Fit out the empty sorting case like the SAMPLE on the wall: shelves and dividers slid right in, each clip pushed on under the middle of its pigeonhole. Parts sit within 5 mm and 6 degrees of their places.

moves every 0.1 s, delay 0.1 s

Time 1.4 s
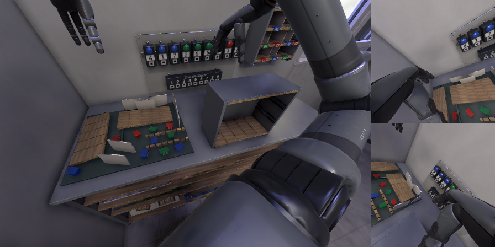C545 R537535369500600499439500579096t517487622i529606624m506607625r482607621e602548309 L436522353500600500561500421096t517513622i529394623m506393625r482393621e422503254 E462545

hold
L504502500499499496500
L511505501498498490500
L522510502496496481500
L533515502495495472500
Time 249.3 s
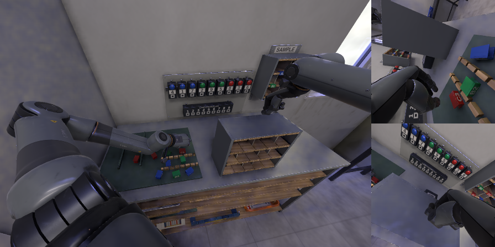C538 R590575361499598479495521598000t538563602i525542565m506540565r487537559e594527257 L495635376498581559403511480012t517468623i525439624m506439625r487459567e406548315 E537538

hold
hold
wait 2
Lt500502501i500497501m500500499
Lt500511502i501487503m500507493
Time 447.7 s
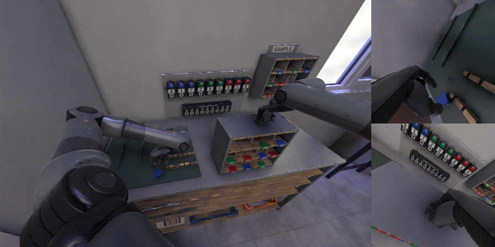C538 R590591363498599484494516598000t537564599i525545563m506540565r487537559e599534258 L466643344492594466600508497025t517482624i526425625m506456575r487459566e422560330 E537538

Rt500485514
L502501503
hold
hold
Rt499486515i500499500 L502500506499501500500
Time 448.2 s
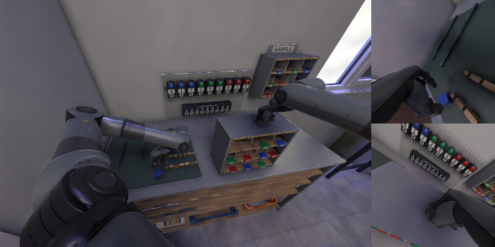C538 R590591363498599484494516598000t537564599i525545563m506540565r487537559e599534258 L466642344492594466600508497025t517482624i526425625m506456575r487459566e422560330 E537538

L502500507
L502501504
L503503501500499501500
L503504501
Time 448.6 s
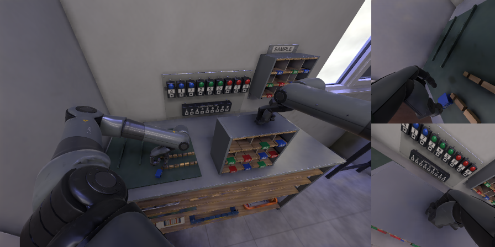C538 R590591363498599484494516598000t536565599i525544563m506540565r487537559e599534258 L466642344492594466600508496025t517482624i526425625m506456575r487459566e422559330 E537538

hold
L502502503
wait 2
Rt500486515 L502505503
L502510503499499500500
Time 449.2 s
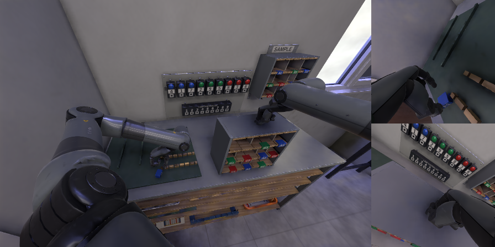C538 R590591363498599484494516598000t536565599i525544563m506540565r487537559e599534258 L466642344491594466600508497025t517482624i526425625m506456575r487459566e422560330 E537538

L502515501
L501518498500499500500
L501518496500499500500
L500517496
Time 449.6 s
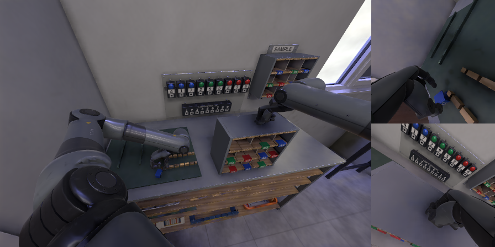C538 R590591363498599484494516599000t537565600i525544563m506540565r487537559e599534258 L466647343492594466600508498025t517482624i526425625m506456575r487459566e422563330 E537538

L501513498
L502509499
L502505501
Rt500485514
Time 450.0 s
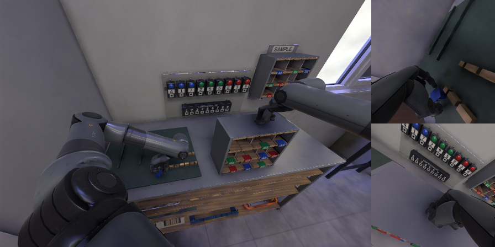C538 R590591363498599484494516599000t537565600i525545563m506540565r487537559e599534258 L465652340492594466600508499025t517482624i526425625m506456575r487459566e422565330 E537538

hold
Lt500494500i500505500
hold
Li500506500
Lt500495500i500506500
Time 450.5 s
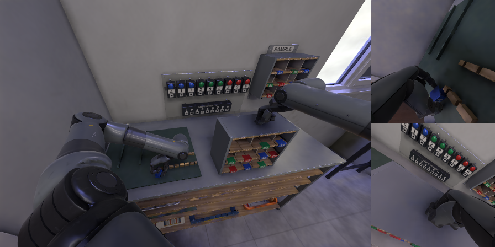C538 R590591363498599484494516599000t537565599i525544563m506540565r487537559e599534258 L465653340492594466600508499019t517478624i526429625m506456575r487459566e422565330 E537538

Lt500495500i500506500
Li500506500
Lt500495500i500506500
Lt500495500i500506500
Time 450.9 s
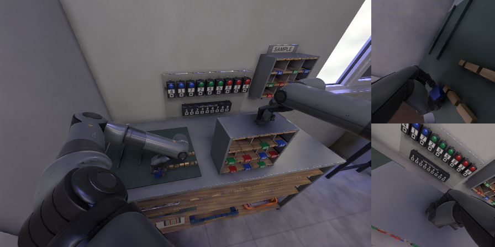C538 R590591363498599484494516598000t537565599i525544563m506540565r487537559e599534258 L465653340492594466600508499010t517473624i525436625m506456575r487459566e422565330 E537538

Lt500497499i500503499
Lt501492497i500508497m500500499r500500499
Rt500486515 Lt501487496i499513495m500500497r500500497
Lt502485496i499514495
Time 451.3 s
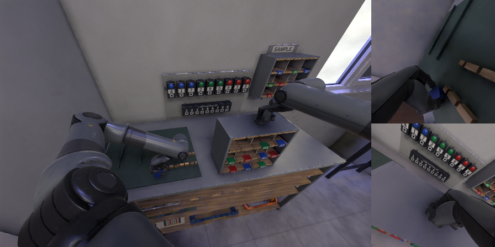C538 R590591363498599484494516598000t537565599i525544563m506540565r487537559e599534258 L465653340492594466600508499008t517472624i525437625m506456575r487459566e422565330 E537538

Li499515495m500500497r500500497
Lm500500497r500500497
Lm500500497
Lt504486496m500500497r500500497
hold
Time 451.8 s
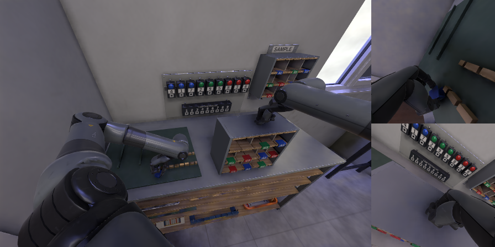C538 R590591363498599484494516599000t537565600i525544563m506540565r487537559e599534258 L465653340492594466600508499007t515471623i525438625m506456569r487459561e422565330 E537538

L502498504m500500497r500500497
L502492504
L505484510500504500500
L510478521500512498500m500500497r500499498
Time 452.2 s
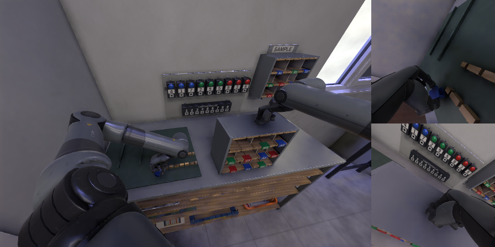C538 R590591363498599484494516599000t537565600i525544563m506540565r487537559e599534258 L465650340492594466600508498007t516470623i525438625m506456566r487459558e422564329 E537538

L516478533499520497500
Rt500485514 L520483543500526497500
L524489547500530497500t504486496m500499499r500498499
L527494549500531498500
